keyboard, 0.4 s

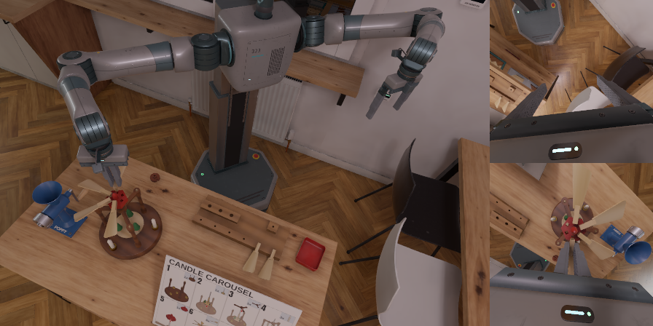R -336 889 549, 0 100 0, -100 0 -10, 11. L 608 779 861, 0 100 0, 90 0 44, 128. Base. Camera 1185, 8 80 59, 100 -10 0

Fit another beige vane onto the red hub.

R> a1 f7 s3 x4
